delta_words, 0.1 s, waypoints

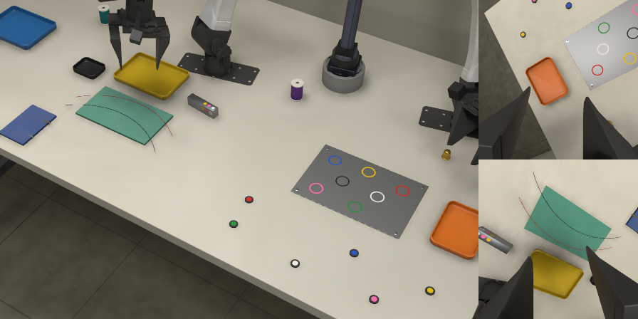R -227 962 1202, -13 98 -14, -97 -16 -18, 75. L 408 938 913, -28 89 -35, -31 26 91, 75. Camera 1103, -1 72 69, 100 1 0

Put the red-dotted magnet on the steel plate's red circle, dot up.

R right 8 down 1 near 8 ccw 5 tipleft 1 L right 0
